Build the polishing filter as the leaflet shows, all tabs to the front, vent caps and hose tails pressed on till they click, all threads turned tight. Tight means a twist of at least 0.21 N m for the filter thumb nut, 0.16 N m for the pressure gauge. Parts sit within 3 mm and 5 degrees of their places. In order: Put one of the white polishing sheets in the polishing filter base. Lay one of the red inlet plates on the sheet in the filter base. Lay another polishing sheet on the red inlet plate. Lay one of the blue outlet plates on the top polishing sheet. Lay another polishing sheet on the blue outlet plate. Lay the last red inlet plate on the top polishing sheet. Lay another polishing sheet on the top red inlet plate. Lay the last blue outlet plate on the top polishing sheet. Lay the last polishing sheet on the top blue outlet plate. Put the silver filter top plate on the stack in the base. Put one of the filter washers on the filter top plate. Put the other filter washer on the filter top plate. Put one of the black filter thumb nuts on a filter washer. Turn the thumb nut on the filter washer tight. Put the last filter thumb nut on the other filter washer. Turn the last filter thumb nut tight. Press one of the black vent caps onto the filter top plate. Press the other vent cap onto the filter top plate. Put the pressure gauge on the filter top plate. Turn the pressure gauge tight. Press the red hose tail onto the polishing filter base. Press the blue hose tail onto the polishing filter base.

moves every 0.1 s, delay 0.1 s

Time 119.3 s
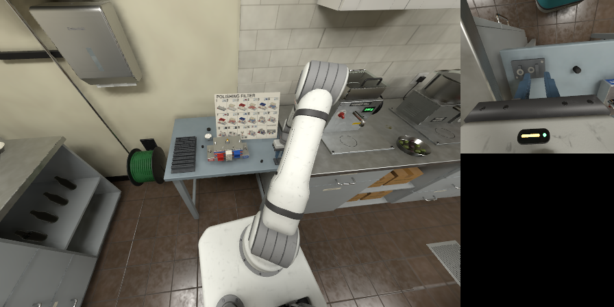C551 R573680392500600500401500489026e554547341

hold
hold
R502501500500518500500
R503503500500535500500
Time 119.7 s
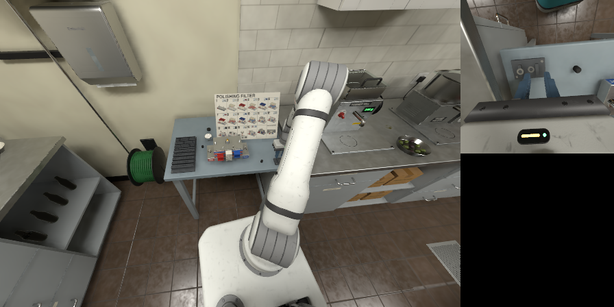C551 R573680392500600500401500489026e554547341

R504504501500542500500
R504503501500542500500
R504503501499542500500
R504503500500543500500
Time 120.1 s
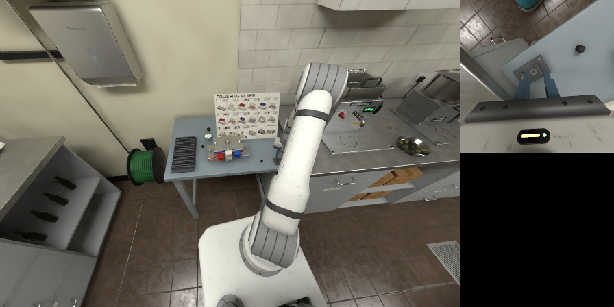C551 R575682393500600500414500551026e555548342

R504503501500543500500
R504502500500542500500
R504502501500542500500
R504503500500540500500
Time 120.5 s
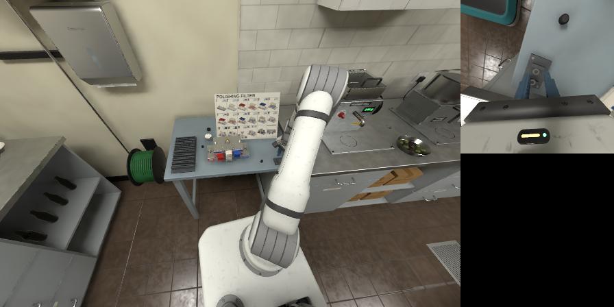C551 R576683393500600500453500588026e556549342

R502502500500525500500
R501501500500509500500
R500500500
hold
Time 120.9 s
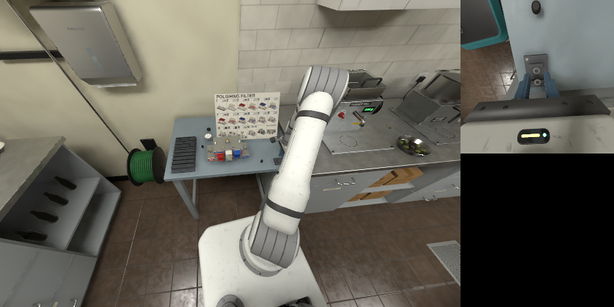C551 R577684393500600500490500599026e557550343

R500501500
R500506499
R501512499
R501514499
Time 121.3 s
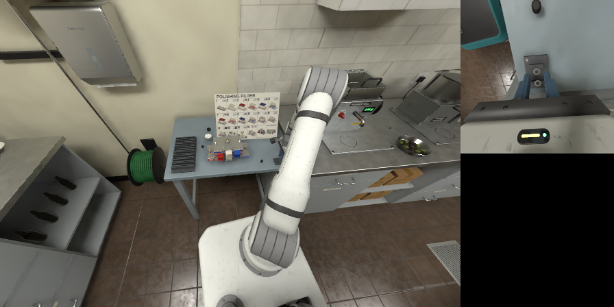C551 R577686393500600500490500599026e557551343

R500512500
R500509500
R500506500
hold
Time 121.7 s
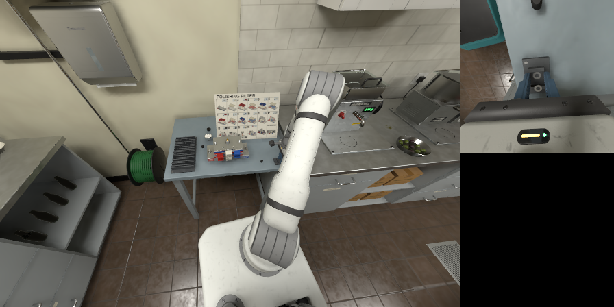C551 R577691393500600500490500599026e558554346

hold
R500501500499500500474
hold
hold
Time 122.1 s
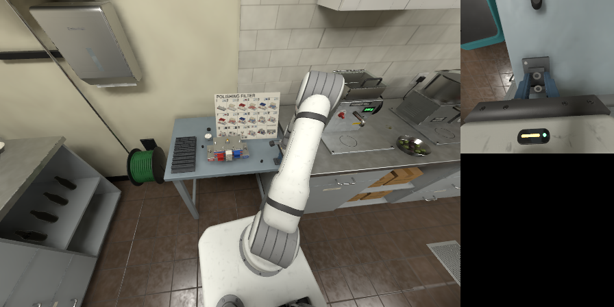C551 R577691393500600500490500599024e558554346

R500501499500500500500
hold
hold
hold
